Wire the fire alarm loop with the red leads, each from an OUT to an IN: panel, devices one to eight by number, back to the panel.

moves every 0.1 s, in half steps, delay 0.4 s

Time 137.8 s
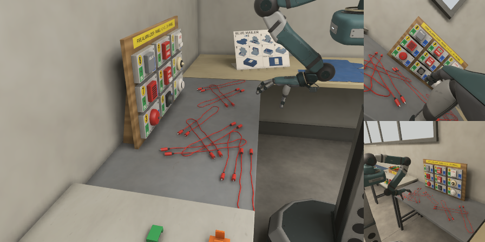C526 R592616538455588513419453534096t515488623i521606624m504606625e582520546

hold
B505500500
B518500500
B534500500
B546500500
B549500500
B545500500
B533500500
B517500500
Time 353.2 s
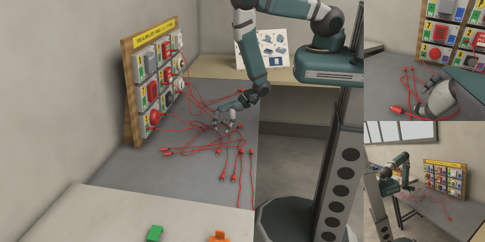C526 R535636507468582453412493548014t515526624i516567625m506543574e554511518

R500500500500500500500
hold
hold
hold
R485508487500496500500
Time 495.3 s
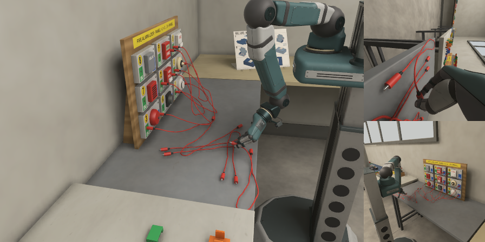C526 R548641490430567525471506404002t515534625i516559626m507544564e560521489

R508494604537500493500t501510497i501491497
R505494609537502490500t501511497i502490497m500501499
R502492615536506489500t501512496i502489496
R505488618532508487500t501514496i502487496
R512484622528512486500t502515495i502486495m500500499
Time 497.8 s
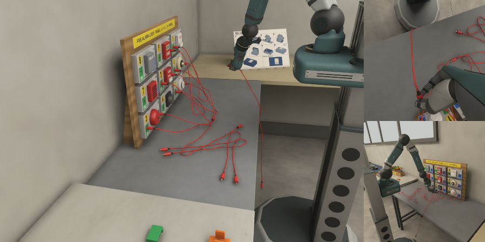C526 R563601620473548584484584447002t515535625i516559626m507545563e600469566

R427450551501494499500
R421448547500494500500
R420452543501494501500
R420458540501494501500
R423468535500494500500t501509497i502490496
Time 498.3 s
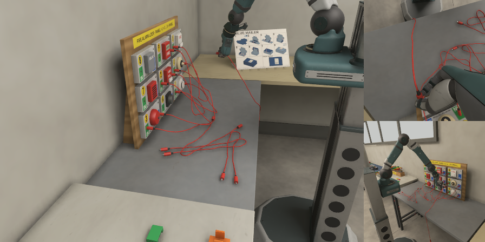C526 R548586638470548582490584447002t515535625i516559626m506545564e601468566

R425476531500494500500t500507498i501491497
R428486525501494501500
R428492522501494501500i501492498
R430498521501494501500
R435500518501494501500
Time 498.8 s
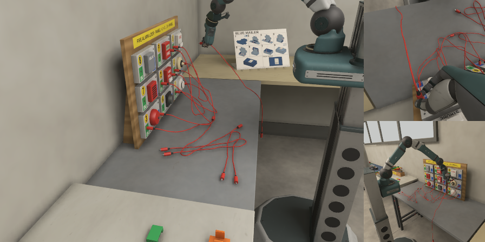C526 R526574649466549580493584446002t515535625i516559626m506545564e594473569

R460500510
hold
hold
hold
hold
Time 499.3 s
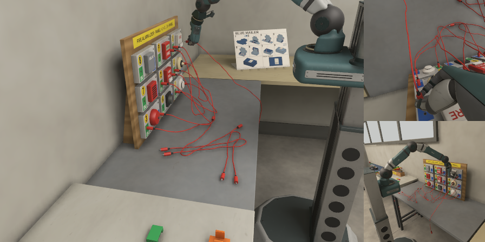C526 R508573655462548579496584446002t514534625i516559626m506545564e585484574

hold
hold
hold
R500500500499500499500
hold
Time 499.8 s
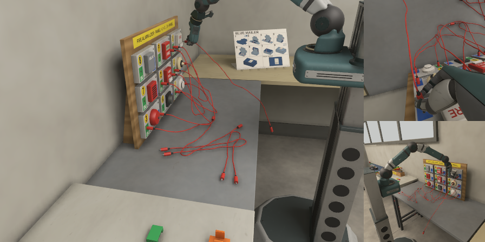C526 R507573655461548579496584447002t514534625i516559626m506545564e584485574

hold
hold
hold
hold
hold
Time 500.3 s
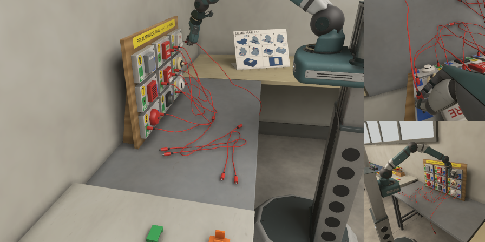C526 R507573655462549579496584446002t514534625i516559626m506545564e584485574

hold
hold
hold
hold
hold
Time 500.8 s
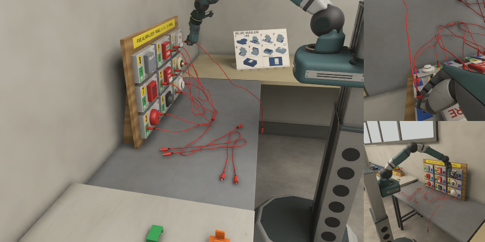C526 R507573655462549579496584446002t514534625i516559626m506545564e584485574

hold
hold
hold
R491500505499502501500
R481500509
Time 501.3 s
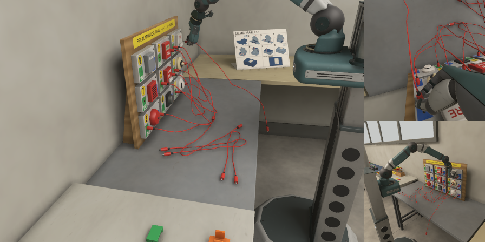C526 R507573655462549579496584446002t514534625i516559626m506545564e584485574

R480500508500502503500
R484498506
R491498502500500500500
R494500500
R496500501500498500500
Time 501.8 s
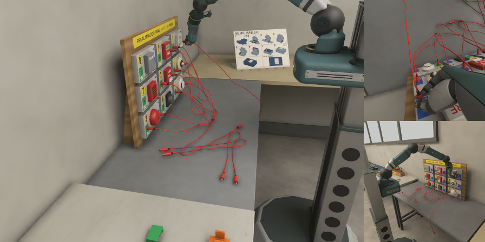C526 R505573656462549579495584446002t514534625i516559626m506545564e583487575

R496500501503498500500
R496500501504498502500t500509498i502490497
R497500500506498503500t500510497i502489496
R497500500507498507500t500511496i502487495m500500499
R496500501505502509500t500513496i502486495
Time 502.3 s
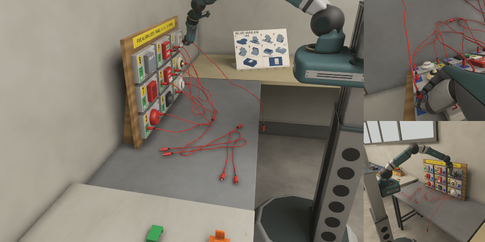C526 R503573657462549579495584446002t515534625i516559626m506545564e582489575

R496500501500504503500t500514495i502485494
R496498501494506500500t500515495
hold
R494500500499502501500
hold
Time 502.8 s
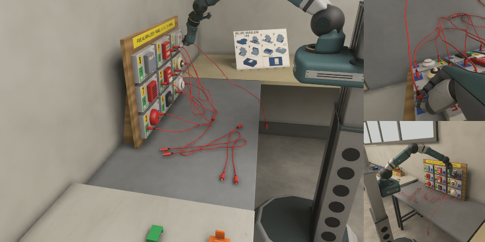C526 R503573657460544581491586449002t515535625i516558626m506545563e582488574

R496498501
hold
hold
hold
hold
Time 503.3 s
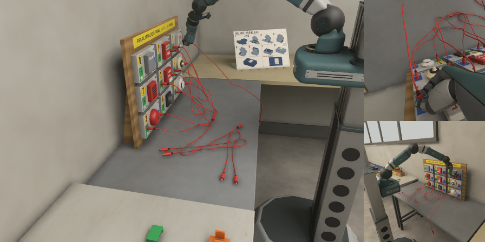C526 R503573657463546581489584447002t515535624i516558625m506545563e582488575

hold
hold
hold
hold
hold
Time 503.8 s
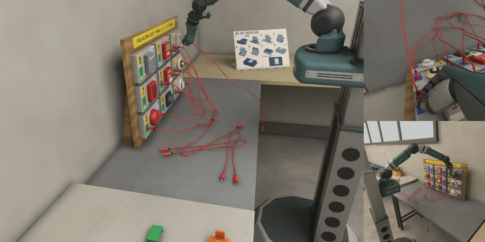C526 R503573657463546581489584447002t515535624i516558625m506545563e582488575

hold
hold
hold
hold
hold
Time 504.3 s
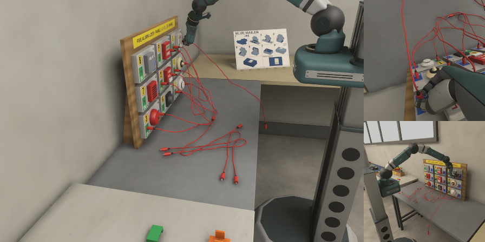C526 R503573657463546581489584447002t515535624i516558625m506545563e582488575

R497500500501502501500
R497500500503502503500
hold
R497498503501500501500
R496498504
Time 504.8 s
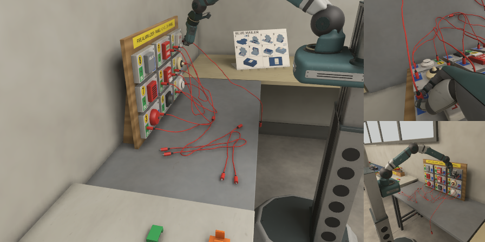C526 R503573657463546581489584447002t515535624i516558625m506545563e582488575

R494496503501498501500
R496498501508492503500
R496502501511488503500
R493500501503498500500
R492498500492508500500
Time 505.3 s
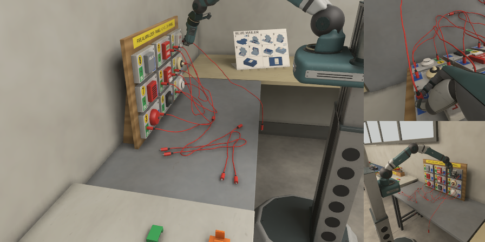C526 R503573657462544581488585448002t514535624i516558625m506545563e582488575

R492498500492508500500
R493496504
hold
R494496503
hold
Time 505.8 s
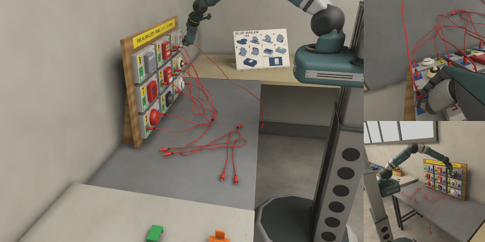C526 R503573657462544581488585449002t515535625i516558625m506545563e582488574

R493498501
hold
hold
hold
hold
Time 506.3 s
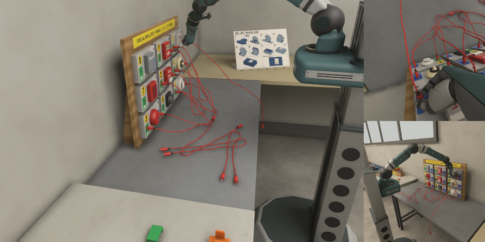C526 R503573657462544581487585448002t515535624i516558625m506545563e582488575

hold
hold
R493498501504498502500
R494498500506494503500
R494498500508494503500
